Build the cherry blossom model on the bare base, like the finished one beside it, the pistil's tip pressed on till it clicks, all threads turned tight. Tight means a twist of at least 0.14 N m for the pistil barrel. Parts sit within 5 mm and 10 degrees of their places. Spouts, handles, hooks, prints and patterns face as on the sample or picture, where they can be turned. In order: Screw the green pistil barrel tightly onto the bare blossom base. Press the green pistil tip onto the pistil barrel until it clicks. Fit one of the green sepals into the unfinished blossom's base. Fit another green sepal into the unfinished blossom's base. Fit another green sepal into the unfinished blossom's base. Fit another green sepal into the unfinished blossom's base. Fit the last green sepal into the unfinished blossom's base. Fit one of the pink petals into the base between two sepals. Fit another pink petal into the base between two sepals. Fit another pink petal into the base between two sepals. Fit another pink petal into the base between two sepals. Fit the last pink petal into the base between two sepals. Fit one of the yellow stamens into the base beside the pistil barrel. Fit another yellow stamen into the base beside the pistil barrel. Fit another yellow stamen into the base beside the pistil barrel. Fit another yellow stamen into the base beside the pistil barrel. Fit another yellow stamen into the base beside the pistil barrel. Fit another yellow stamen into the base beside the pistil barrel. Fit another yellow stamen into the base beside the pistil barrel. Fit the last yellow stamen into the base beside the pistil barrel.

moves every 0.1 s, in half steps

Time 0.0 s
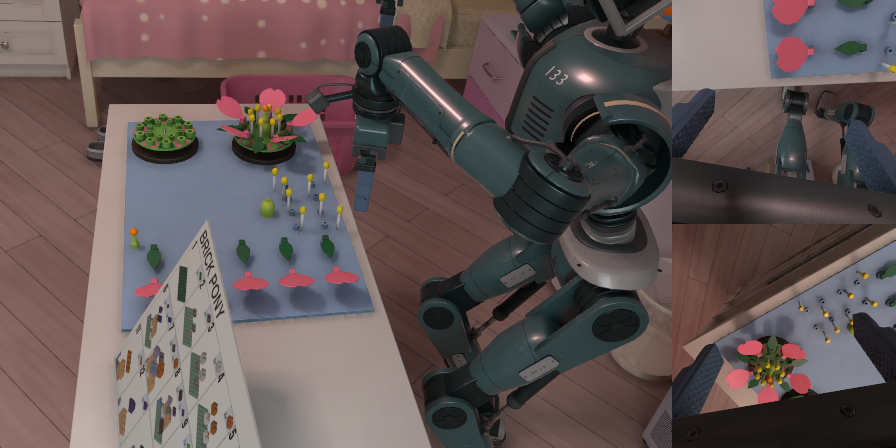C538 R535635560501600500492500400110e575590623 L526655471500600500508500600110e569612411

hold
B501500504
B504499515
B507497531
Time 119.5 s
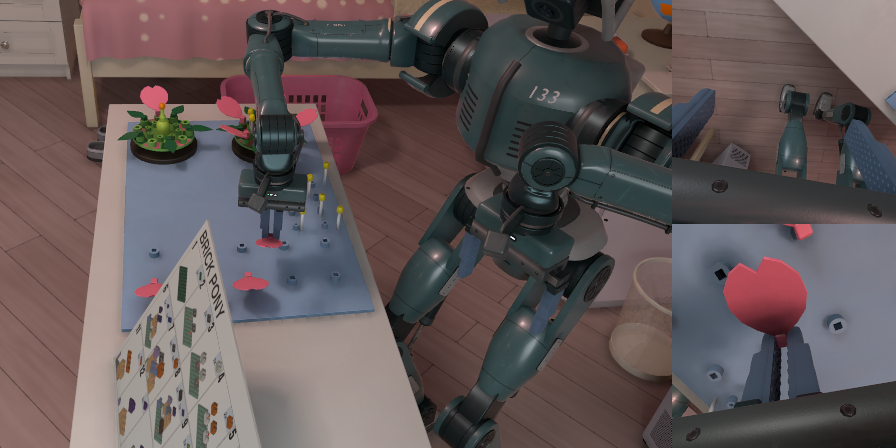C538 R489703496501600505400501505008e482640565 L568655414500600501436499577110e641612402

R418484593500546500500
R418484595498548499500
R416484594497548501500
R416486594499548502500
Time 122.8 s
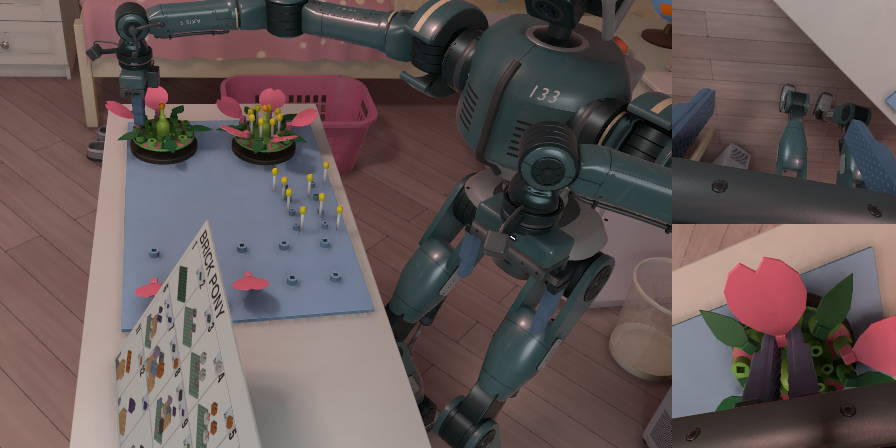C538 R416701580500600501493499600008e489639594 L568655414500600500436499577110e641612402

R500512500
R500514500
R500514500
R502516501
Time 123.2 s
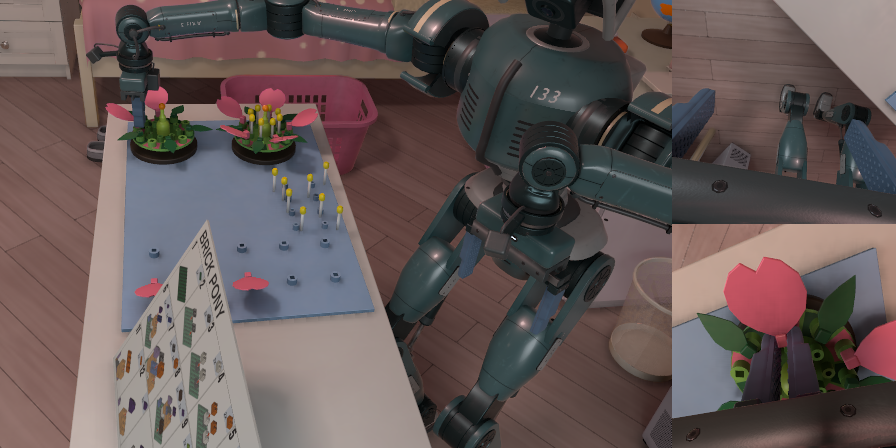C538 R416703580500600501493499600008e488639594 L569655413500600500436499577110e641612402

R502518501
R502520501
R500520500
R500522500
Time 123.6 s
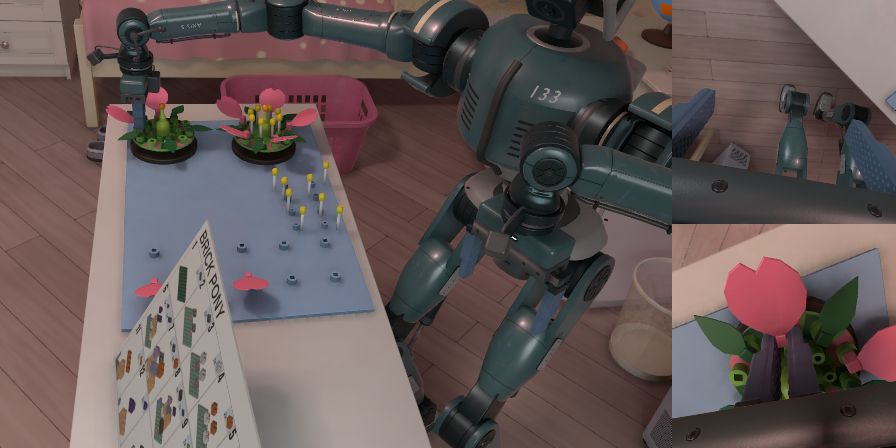C538 R416704580500600501493499600008e488640594 L569655413500600501436499577110e641612402

R497504501500500500500
R500504500
hold
hold
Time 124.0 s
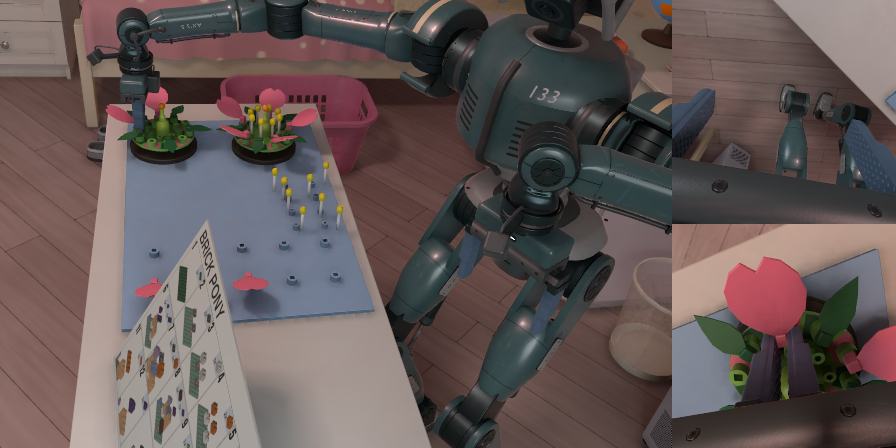C538 R416704580499600501493499600008e489640594 L568655414500600501436499577110e641612402

R500504500501500498500
hold
R500500500500500500500
hold
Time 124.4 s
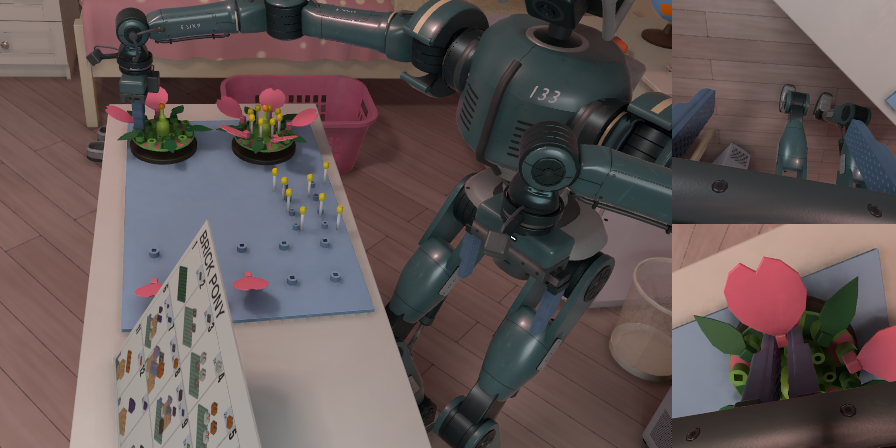C538 R416704580500600501493499600008e489640594 L568655413500600500436499577110e641612402

hold
hold
hold
R500500500500500500509
hold
